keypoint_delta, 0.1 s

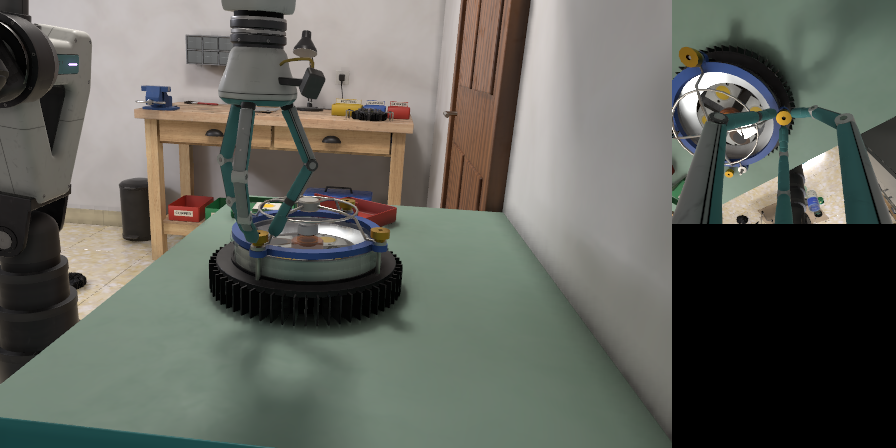R -84 188 611, 0 100 0, -94 0 -33, 25, tips 0 -19 199, 17 9 199, -16 9 199. Base. Camera 294, 1 28 96, 100 -4 0

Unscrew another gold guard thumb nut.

R500493499506501475494501527t500501500i501501500m499501500 B500500500
